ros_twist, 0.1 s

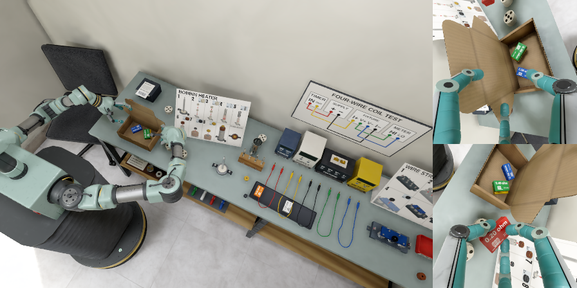R 551 -283 168, 29 54 -79, 95 -6 31, 26, tips 0 -27 146, 9 5 141, -23 14 147. L 546 -25 199, 37 -50 -79, -93 -19 -32, 84, tips 0 50 147, 43 -25 146, -43 -25 147. Base. Camera 7 -792 1442, 43 16 -89, 44 -90 5

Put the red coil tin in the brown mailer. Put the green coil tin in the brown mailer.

right_twist: {linear: {x: -0.005, y: 0.083, z: -0.025}, angular: {x: 0.01, y: 0.01, z: -0.05}}
right_gripper: {position: 0.011}
right_thumb: {thumb_x: 0.000, thumb_y: 0.000, thumb_z: 0.000}
right_index: {index_x: 0.000, index_y: 0.000, index_z: 0.000}
right_middle: {middle_x: 0.000, middle_y: 0.000, middle_z: 0.000}
left_twist: {linear: {x: 0.004, y: 0.006, z: 0.005}, angular: {x: 0.00, y: 0.00, z: 0.00}}
left_gripper: {position: 0.084}
left_thumb: {thumb_x: 0.000, thumb_y: 0.000, thumb_z: 0.000}
left_index: {index_x: 0.000, index_y: 0.000, index_z: 0.000}
left_middle: {middle_x: 0.000, middle_y: 0.000, middle_z: 0.000}
cmd_vel: {linear: {x: 0.000, y: 0.000}, angular: {z: 0.00}}
